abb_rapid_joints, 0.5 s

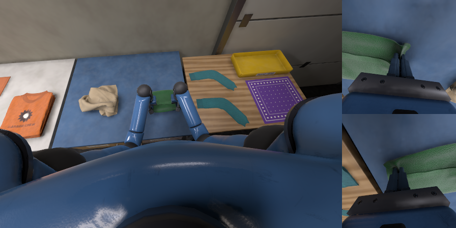R joints -18 6 104 -2 -105 18, 470 -94 830, 10 0 -99, 0 100 0, 5. L joints -18 6 105 -1 -106 17, 468 96 833, 9 0 -100, 0 100 0, 8. Torso joints 669. Base. Head -6 67. Camera 88 -6 1570, 38 -4 -92, -11 -99 0
T_ROB_R: MoveAbsJ [-18.3,6.1,104.4,-1.8,-104.9,17.7], vmax, fine, tool0;
T_ROB_R: g_MoveTo 5.3;
T_ROB_L: MoveAbsJ [-17.9,6.2,105.0,-1.5,-105.8,17.4], vmax, fine, tool0;
T_ROB_L: g_MoveTo 7.9;
Set_torso [668.6];
Set_base [0.0,0.0,0.0];
Set_head [-6.1,67.3];

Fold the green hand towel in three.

T_ROB_R: MoveAbsJ [-19.3,3.6,109.2,-2.8,-104.0,18.4], vmax, fine, tool0;
T_ROB_R: g_MoveTo 0.0;
T_ROB_L: MoveAbsJ [-18.9,3.3,109.6,-2.8,-104.2,18.0], vmax, fine, tool0;
T_ROB_L: g_MoveTo 4.5;
Set_base [0.1,0.0,0.0];
